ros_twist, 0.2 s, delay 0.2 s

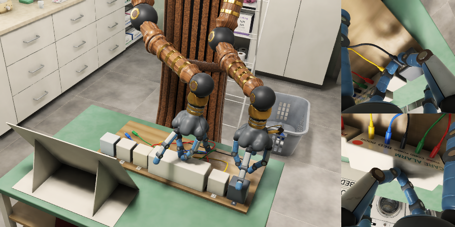R 687 140 974, 16 -13 -98, 63 77 0, 0, tips 0 -6 179, 126 0 173, 0 8 178, -115 0 177. L 655 374 951, 11 -2 -99, 13 99 0, 6, tips 0 12 177, 121 0 175, -1 -13 178, -123 0 175. Camera 1743 361 1854, -81 -21 -55, -28 96 5

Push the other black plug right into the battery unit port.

right_twist: {linear: {x: 0.000, y: 0.000, z: 0.000}, angular: {x: 0.00, y: 0.00, z: 0.00}}
right_gripper: {position: 0.000}
right_thumb: {thumb_x: 0.000, thumb_y: 0.000, thumb_z: 0.000}
right_index: {index_x: 0.000, index_y: 0.000, index_z: 0.000}
right_middle: {middle_x: 0.000, middle_y: 0.000, middle_z: 0.000}
right_ring: {ring_x: 0.000, ring_y: 0.000, ring_z: 0.000}
left_twist: {linear: {x: 0.007, y: -0.002, z: -0.060}, angular: {x: 0.00, y: 0.00, z: 0.00}}
left_gripper: {position: 0.000}
left_thumb: {thumb_x: 0.000, thumb_y: 0.000, thumb_z: 0.000}
left_index: {index_x: 0.000, index_y: 0.000, index_z: 0.000}
left_middle: {middle_x: 0.000, middle_y: 0.000, middle_z: 0.000}
left_ring: {ring_x: 0.000, ring_y: 0.000, ring_z: 0.000}
